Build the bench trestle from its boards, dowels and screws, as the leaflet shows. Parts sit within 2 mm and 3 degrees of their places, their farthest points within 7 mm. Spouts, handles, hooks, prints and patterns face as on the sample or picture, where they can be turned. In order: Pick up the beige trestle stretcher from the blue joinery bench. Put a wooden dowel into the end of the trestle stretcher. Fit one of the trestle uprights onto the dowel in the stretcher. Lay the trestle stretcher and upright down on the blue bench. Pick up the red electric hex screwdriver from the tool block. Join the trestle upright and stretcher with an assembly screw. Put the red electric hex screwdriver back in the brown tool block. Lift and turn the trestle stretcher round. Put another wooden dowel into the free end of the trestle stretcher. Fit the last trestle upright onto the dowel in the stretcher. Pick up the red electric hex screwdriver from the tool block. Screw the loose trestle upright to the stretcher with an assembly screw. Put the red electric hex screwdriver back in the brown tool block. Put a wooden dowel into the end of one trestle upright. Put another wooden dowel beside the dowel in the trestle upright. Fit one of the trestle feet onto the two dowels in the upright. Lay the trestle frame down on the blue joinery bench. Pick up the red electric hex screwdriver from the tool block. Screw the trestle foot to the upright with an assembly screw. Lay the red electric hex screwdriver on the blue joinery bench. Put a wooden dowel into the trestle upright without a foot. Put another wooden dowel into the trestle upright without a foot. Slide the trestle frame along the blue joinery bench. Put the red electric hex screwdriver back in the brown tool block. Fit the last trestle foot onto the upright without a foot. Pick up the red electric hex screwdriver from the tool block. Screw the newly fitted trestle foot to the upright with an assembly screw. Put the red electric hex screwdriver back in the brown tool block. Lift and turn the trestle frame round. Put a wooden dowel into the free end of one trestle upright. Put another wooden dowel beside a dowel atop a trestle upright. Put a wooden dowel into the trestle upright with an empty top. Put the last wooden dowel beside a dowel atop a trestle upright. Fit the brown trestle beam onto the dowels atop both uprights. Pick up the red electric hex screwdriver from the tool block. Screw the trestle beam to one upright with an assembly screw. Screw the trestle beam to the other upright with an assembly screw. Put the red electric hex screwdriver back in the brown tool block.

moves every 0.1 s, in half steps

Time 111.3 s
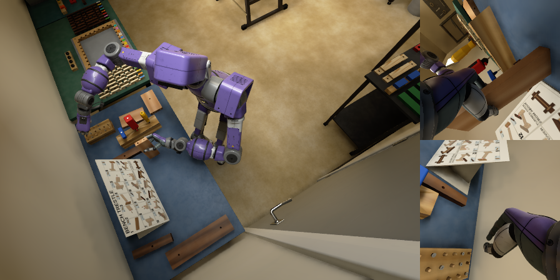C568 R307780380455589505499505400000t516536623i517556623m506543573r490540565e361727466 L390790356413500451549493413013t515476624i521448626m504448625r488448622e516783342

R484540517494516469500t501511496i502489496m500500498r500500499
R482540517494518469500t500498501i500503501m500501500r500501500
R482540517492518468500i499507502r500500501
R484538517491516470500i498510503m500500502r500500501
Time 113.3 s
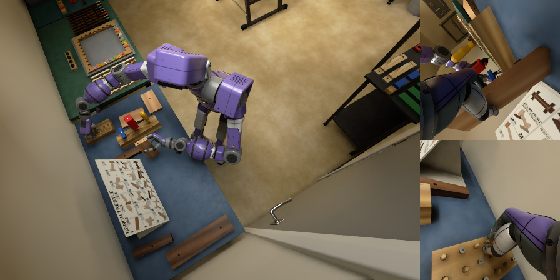C568 R301811387500600500475500403007t515531624i516562625m506543575r490540566e363750453 L390790356413500450549493413013t515476624i521448626m504448625r488448622e516783342

hold
Rt500503500i500497500
Rt500503499i500498499
Rt501507498i501493498m500500498r500500498
Rt500504500i500497500m500500499r500499500
Rt500502500i500498500r500500499
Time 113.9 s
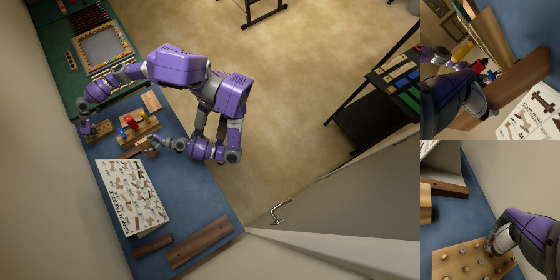C568 R301811387500600501475500403000t516536623i516557625m506543573r490540565e363750453 L390790356413500450549493413013t515476624i521448626m505448625r488448622e516783342

Rt500504499i501496499m500500497r500500498
Rr500500497
Rt500505498i501494498m500500497r500500497
Rt500505499m500500497r500500497
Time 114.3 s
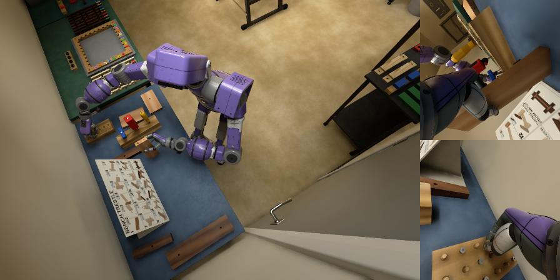C568 R301811387500600501475500403000t516537623i517556625m506544570r490540563e363750453 L390790356413500450549493413013t515476624i521448626m505448625r488448622e516783342

Rm500500497r500500497
Rm500500497r500500497
Rm500500497r500501498
Rm500500497r500501498
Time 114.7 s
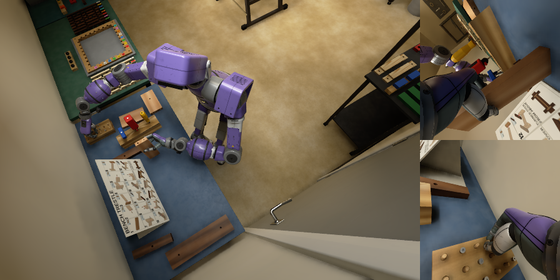C568 R301811387500600501475500403000t515537624i516556624m506544567r490540559e363750453 L390790356413500450549493413013t515476624i521448626m505448625r488448622e516783342

hold
hold
R500490500m500501499r500501499
R500480500
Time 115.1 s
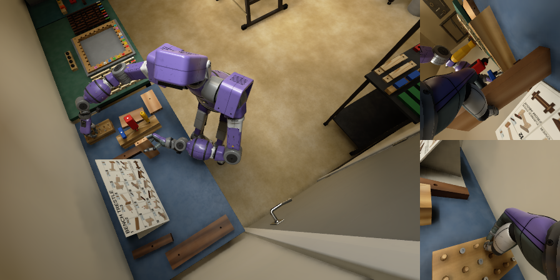C568 R301810387500600500475500403000t515537624i516556624m506544565r490542557e363750453 L390790356413500450549493413013t515476624i521448626m505448625r488448622e516783342

R500476500
R500474500
R500464500
R504456497500498500500
